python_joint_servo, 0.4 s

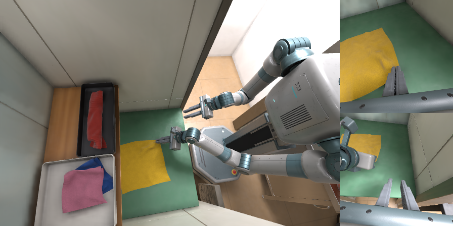R joints -9 4 -23 140 -19 -92 22, 464 -158 933, 67 -6 -74, -9 -100 0, 26. L joints 12 -7 -31 93 -13 -67 20, 642 -36 827, 65 -14 -75, -21 -98 0, 2. Torso joints 848. Base. Camera 723 210 1850, -16 -38 -91, -98 14 12
right.servo_j([-0.151, 0.068, -0.409, 2.435, -0.324, -1.598, 0.381])
right.gripper.move(0.026)
left.servo_j([0.218, -0.116, -0.534, 1.618, -0.226, -1.174, 0.345])
left.gripper.move(0.002)
torso.move(0.848)
base.move(0.000, 0.000, 0.000)

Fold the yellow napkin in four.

left.servo_j([0.204, -0.119, -0.584, 1.618, -0.241, -1.171, 0.385])
left.gripper.move(0.003)
